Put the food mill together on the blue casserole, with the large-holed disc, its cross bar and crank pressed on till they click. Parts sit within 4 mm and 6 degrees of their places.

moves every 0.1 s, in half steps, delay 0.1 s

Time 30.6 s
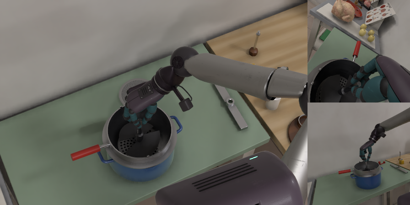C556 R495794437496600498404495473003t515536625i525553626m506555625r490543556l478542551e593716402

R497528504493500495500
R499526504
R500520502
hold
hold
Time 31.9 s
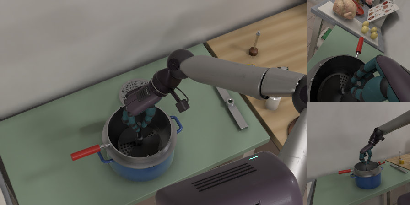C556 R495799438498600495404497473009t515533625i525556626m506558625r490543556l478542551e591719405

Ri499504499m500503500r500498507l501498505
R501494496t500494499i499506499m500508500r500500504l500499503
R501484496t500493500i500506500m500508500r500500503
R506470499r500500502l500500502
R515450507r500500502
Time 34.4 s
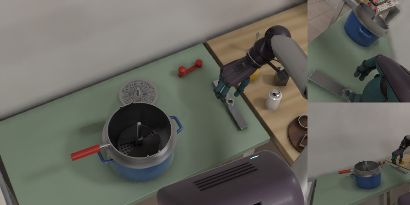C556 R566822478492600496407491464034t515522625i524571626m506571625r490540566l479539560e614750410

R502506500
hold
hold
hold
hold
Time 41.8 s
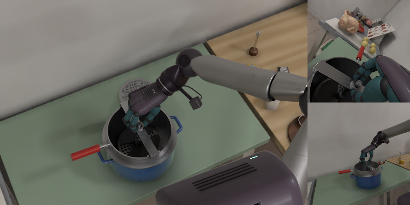C556 R495800438480597490412478458018t514529624i523563625m506562625r490543556l478542551e599731411

R499502496509500481500
R497500495509500483500
hold
hold
hold
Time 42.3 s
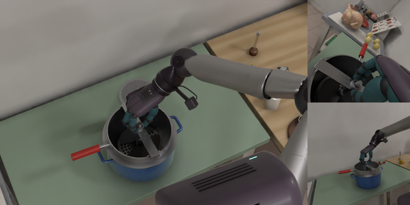C556 R495800438489599494410487457018t514529624i523563625m506562626r490543556l478542551e595726410

hold
R502502498t503518495i499487496m500494497
R502506498m500493497
R502512498i498487496
R502514498t502518494
R502516498
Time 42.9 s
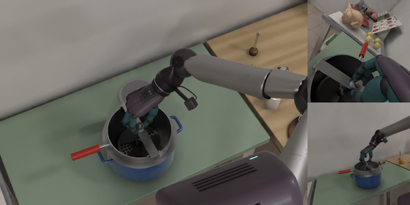C556 R495801438489599494410487458018t514529624i524562625m506561625r490543556l478542551e595727410

R502520498
hold
hold
Ri498490497m500492497
hold
hold
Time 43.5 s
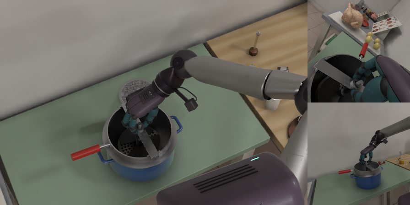C556 R495801438488599495410487458018t514529624i523562625m506562624r490543556l478542551e595727410

R502508498
R502500498
R503496496
R503496494
R505496493
hold
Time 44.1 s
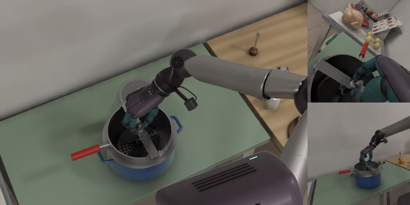C556 R495801438489599494410488458018t514529624i523563625m506562625r490543556l478542551e595727410

R503496492
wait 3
Rt502514496i499492497m500493497
Rt501505499i500497499m500498499
Rt500499500i500501500m500501500
Rt500497500i500503500m500504500
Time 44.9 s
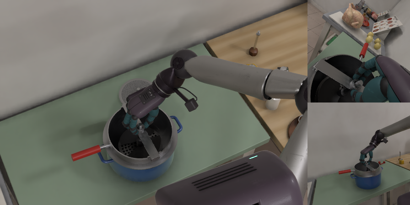C556 R495801437489599494410488458019t514528624i524563625m506562625r490543556l478542551e595726409

R502496498t500496500i499505500m500505500
hold
R502498498i500504500m500504500
Rm500503500r500498503l500499501
R502494498t501499500i501502500m500503500r500498506l501498505
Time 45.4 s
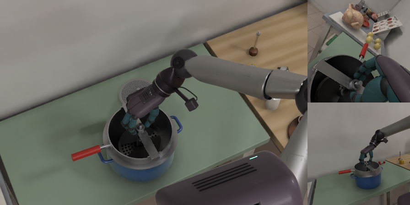C556 R495800437489599494410488458029t514524624i523569625m506568625r490543556l478542551e595726409

R502484498r500499505l500498504
R502464500r500499503l501498506
R504442503500504500500r500500502
R518436525500512498500r500500502l501500504
R539448559500524498500r500500502l500500502
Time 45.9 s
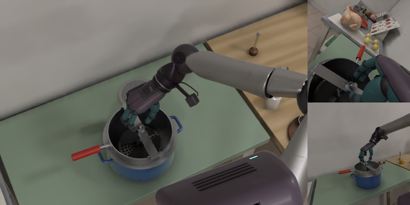C556 R496794438489599494410488459032t515523624i524570625m506570625r490541562l479539558e595724408

R556472591498536498500r500500502
R567496607498542498500r500500502l500500501
R572514612500544498500r500500502
R572522614501544496500
R572530614501544496500
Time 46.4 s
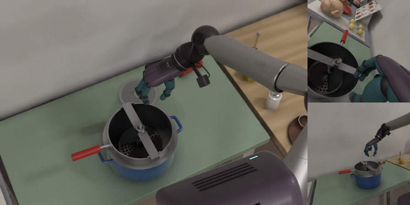C556 R508791457490599496402489483032t515523624i524570625m506570625r490541565l479539560e598722405

R570534613501542496500
R571538611501542496500
R571540611501544496500
R571544611501544496500
R569546611502544498500
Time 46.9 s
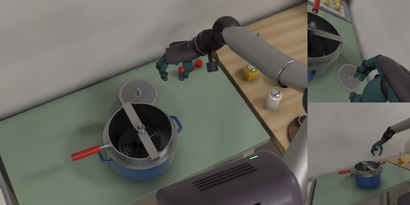C556 R522798481491600499401492514032t515523624i524570625m506570625r490541566l479539560e599727408

R567550609503544496500
R567552609503544496500
R565556606501544496500
R564562604501544496500
R557564593501540496500
